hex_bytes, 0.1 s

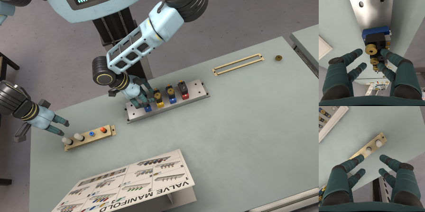R -455 593 228, 0 100 0, -94 0 35, 33, tips 18 -24 131, 19 25 131, -19 25 131, -19 -24 131. L -137 639 353, 43 90 5, -11 0 99, 38, tips 19 26 131, 19 -28 131, -19 -20 130, -19 21 130. Base. Camera 763, -12 89 43, 99 14 0

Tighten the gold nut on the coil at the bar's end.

800800800800800800B478008008008008008008008008008008008008058287FC6EA8035A8ABA800800800800800800800800800800800800800800800
